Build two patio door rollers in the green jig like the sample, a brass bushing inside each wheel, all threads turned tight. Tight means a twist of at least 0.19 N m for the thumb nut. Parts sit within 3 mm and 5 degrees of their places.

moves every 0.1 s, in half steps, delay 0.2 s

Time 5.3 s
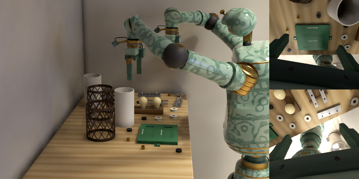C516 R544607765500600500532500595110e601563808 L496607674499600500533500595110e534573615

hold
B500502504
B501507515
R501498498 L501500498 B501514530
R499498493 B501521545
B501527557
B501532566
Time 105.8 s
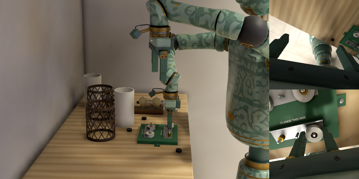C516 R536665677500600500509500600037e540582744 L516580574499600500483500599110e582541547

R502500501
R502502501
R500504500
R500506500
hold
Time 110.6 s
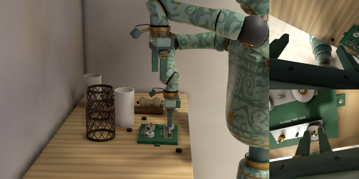C516 R536665677500600500509500600019e540582744 L516580574499600500483500599110e582541547

R502514501503500499500
R502520501505500498500
R502524501504500495500
R502524501498500495500
R501522503493500497500
R501524503491500500500
R502526501497500503500
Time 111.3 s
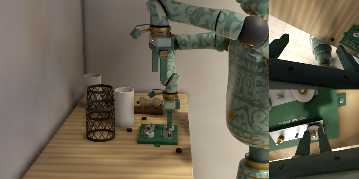C516 R536666677502600501509499600019e540582744 L517580574499600500483500599110e582541547

R502528501499500506500
R502528501502500505500
R501528503504500502500
R501528503505500498500
R501528503504500495500
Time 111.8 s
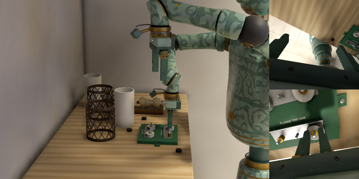C516 R536666677497600500510500600020e540582743 L517580574499600500483500599110e582541547

R501530503503500493500
R501530503501500492500
R503528503499500497500
R503528503499500502500
R501530503
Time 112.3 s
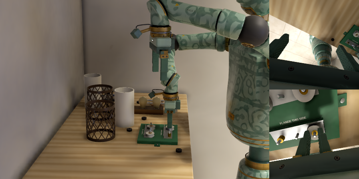C516 R536666677500600500510500600018e540583743 L517580574499600500483500599110e582541547

hold
hold
hold
R499492502
R501480503
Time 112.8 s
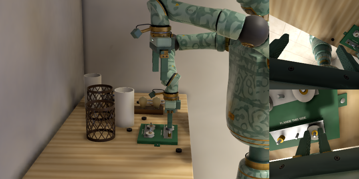C516 R536666677500600500509500600018e540582743 L517580574499600500483500599110e582541547

R500464504
R507458518499500502537
R511456559
R517464606500498500500
R521476632
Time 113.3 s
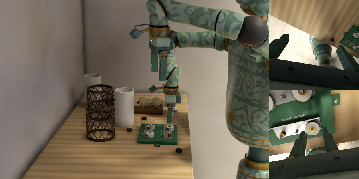C516 R537657685499600500509500600056e543577750 L516580574499600500483500599110e582541547

R524484639501498498500
R524492639501496498500
R523498641
R523504641503496499500
R523510641503496499500
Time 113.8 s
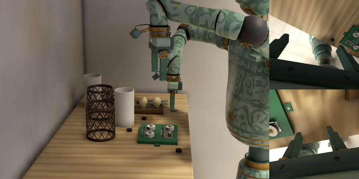C516 R543654721500600499507501600056e569573780 L516580574499600500483500599110e582541547

R523520637
R522528623502498501500
R516534588
R508532547
R503520519
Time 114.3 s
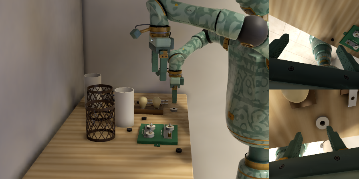C516 R548659749499600499505501600056e600579792 L517580574499600500483500599110e582541547

hold
hold
hold
R500526500
R498552499
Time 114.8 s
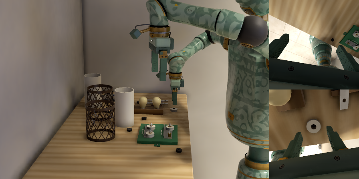C516 R548662751499600500505500600056e601579793 L516580574499600500483500599110e582541547

R498550499
R500532500
R502518501500500500500
R503510499500500500473
hold
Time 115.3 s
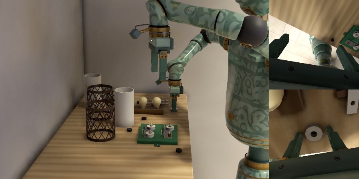C516 R548672751500600500505500600056e595579791 L516580574499600500483500599110e582541547

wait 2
R500498500500500500492
R500490500
R499478493
R494466464
R490460430
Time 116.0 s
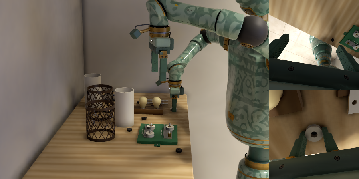C516 R547670750500600500505500600036e595579791 L516580574499600500483500599110e582541547

R483460396e424496475
R477462374500502500500e396502458
R477470365e383502444
R477474363497502501500
R477478363497502501500
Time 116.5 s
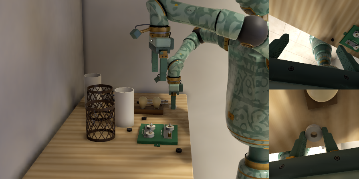C516 R543660724500600501506499600036e574579783 L516580574499600500483500599110e582541547

R477482363498504499500
R476486362
R476490362
R476494362499502502500
R477500365
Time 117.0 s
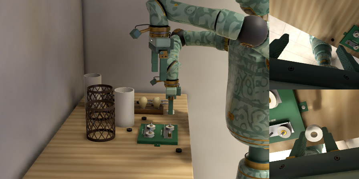C516 R537656692501600501508499600036e546580757 L516580574499600500483500599110e582541547

R478508372497502501500
R479514388497502501500
R485518426
R492518464
R495512491
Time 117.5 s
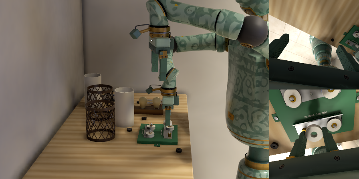C516 R532658659500600500509500600036e536584728 L516580574499600500483500599110e582541547

hold
hold
hold
R512500499
R523504497
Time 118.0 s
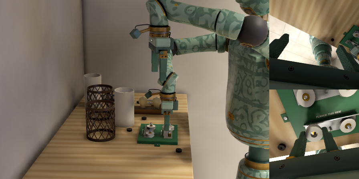C516 R531660657500600500510500600036e536586726 L516580574499600500483500599110e582541547

R521510498
R511516500
R502518501
R499516502
R500510500
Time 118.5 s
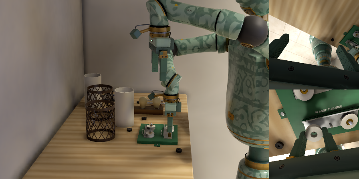C516 R535663656500600500510500600036e536588726 L516580574499600500483500599110e582541547

R500508500
R500508500
R502506501
R502508501
hold
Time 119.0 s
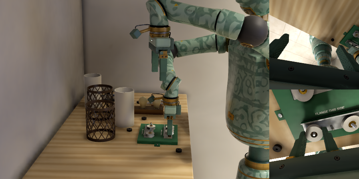C516 R535665656500600500510500600036e536589726 L516580574499600500483500599110e582541547

hold
R502504501
R502500501
R502498501
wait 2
R500502500
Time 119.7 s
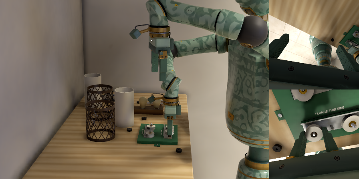C516 R535665656500600500509500600036e536588726 L516580574499600500483500599110e582541547

R500504500
R502506501
R502504501
hold
hold
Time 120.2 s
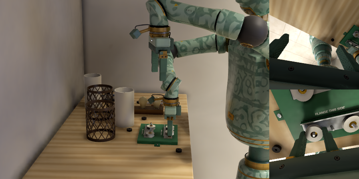C516 R535666657500600500510500600036e536589726 L516580574499600500483500599110e582541547

R500504500
R500508500
R502510501
R502508501
R502510501
R502512501
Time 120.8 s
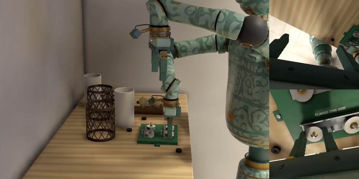C516 R535667657500600500510500600036e537590725 L516580574499600500483500599110e582541547

hold
hold
R500500500
hold
hold
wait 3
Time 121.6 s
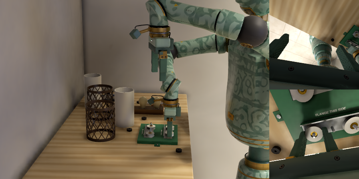C516 R534667656500600500510500600036e536590725 L516580574499600500483500599110e582541547

hold
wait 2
R502498501500500500510
R502498501500500500508
hold
R500500500
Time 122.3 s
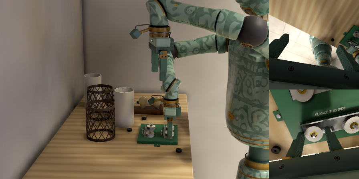C516 R535667657500600500510500600044e536589725 L516580574499600500483500599110e582541547

R500494500
R500486500
R500482500
R500488500
R499494502
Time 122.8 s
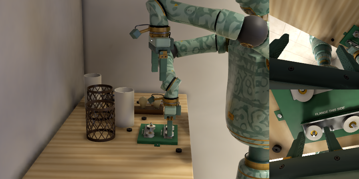C516 R534664656500600500510500600044e536588726 L516580574499600500483500599110e582541547

hold
R500498500
R500498500500500500475
hold
hold
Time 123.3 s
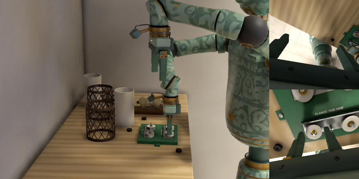C516 R534664657500600500510500600027e536588726 L516580574499600500483500599110e582541547

hold
R502500501
R502506501
R502510501
R503508499
hold
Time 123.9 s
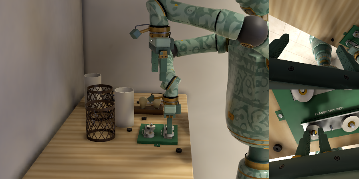C516 R534664657500600500510500600019e536588726 L516580574499600500483500599110e582541547

hold
R502508501
R502514501503500499500
R502520501505500498500
R502524501504500495500
R502526501499500493500
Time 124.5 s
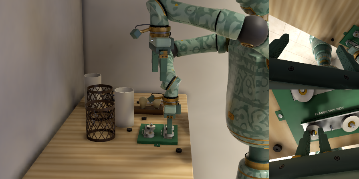C516 R534664657500600501510499600019e536588725 L517580574499600500483500599110e582541547

R502526501493500495500
R501524503493500501500
R501524503495500507500
R502526501499500506500
R501528503502500505500
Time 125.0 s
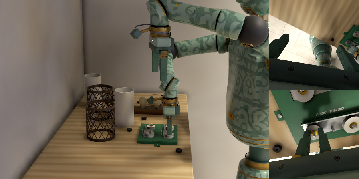C516 R534666656499600498510502599019e537589727 L517580574499600500483500599110e582541547

R501530503505500502500
R501530503507500499500
R501530503506500496500
R501530503503500493500
R501530503501500492500
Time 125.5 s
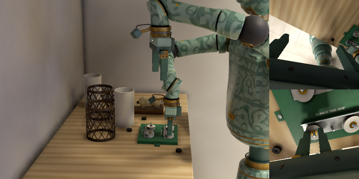C516 R534666656499600501510499600019e536588724 L517580574499600500483500599110e582541547

R501530503499500497500
R501532503499500502500
hold
R501530503
hold
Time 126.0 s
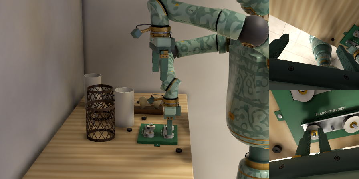C516 R534666656500600500510500600019e536589725 L517580574499600500483500599110e582541547

hold
R499494502500500500500
R500480504500500500522
R497438507500504500500
R494402519500510500500
R481394548500520500500
R468414582500530500500
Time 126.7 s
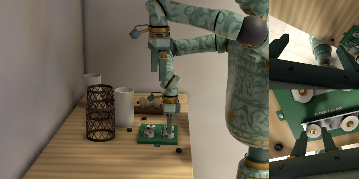C516 R533654658500600500513500599041e536581728 L516580574499600500483500599110e582541547

R455442607500538500500
R451466621501544498500
R449482624501548498500
R449488624500552500500
R449494624502554501500
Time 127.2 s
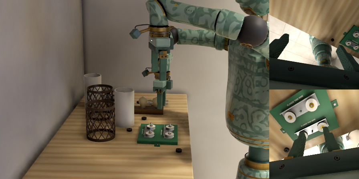C516 R522640685500600499546501589041e544573753 L516580574499600500483500599110e582541547

R449496624503554499500
R447498625503556499500
R447500625502558501500
R449502624502556501500
R449506624502556501500
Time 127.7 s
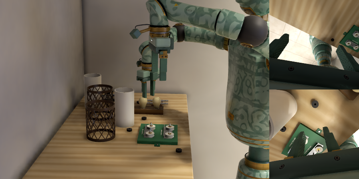C516 R509639717500600500583500556041e557573770 L516580574499600500483500599110e582541547

R449508624502554501500
R449512624502550501500
R449522620502546501500
R452536614502542501500
R460564596502536501500
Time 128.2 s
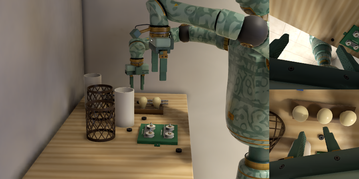C516 R497642746501600500599499516041e562575775 L516580574499600500483500599110e582541547

R470586572501530503500
R481584542501520503500
R491564516
R497534501
R501512498502500501500
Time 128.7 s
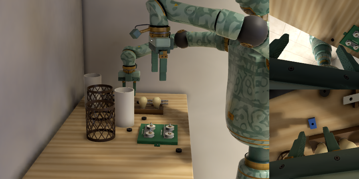C516 R489659765501600499599499489041e557584770 L516580574499600500483500599110e582541547

hold
hold
R500524496
R500546496
R502548496
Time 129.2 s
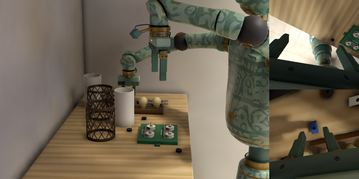C516 R488663765500600500599500489041e557586769 L516580574499600500483500599110e582541547

R501532498
R500518500
R500510500500500500470
hold
hold
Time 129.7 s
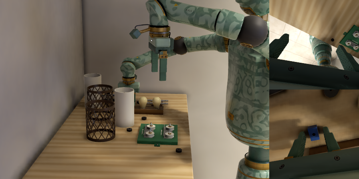C516 R488672764500600500599500489026e555590766 L516580574499600500483500599110e582541547

hold
R502496501
R502478501
R501452498
R507416490
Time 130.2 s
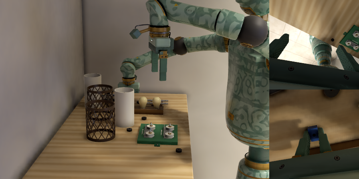C516 R488669764500600500599500489019e556589767 L516580574499600500483500599110e582541547

R514390482
R530384463
R546396441
R562428418
R571458398
